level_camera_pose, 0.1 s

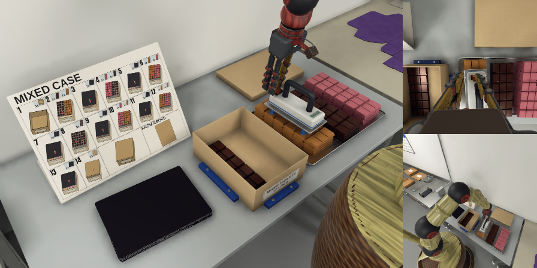R 213 630 880, -9 99 11, 77 0 64, 32. Base. Camera 778, -1 69 72, 100 1 0
R553658470491599511577500564032 B500500500

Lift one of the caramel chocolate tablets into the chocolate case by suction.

R552657469491599510577500564032
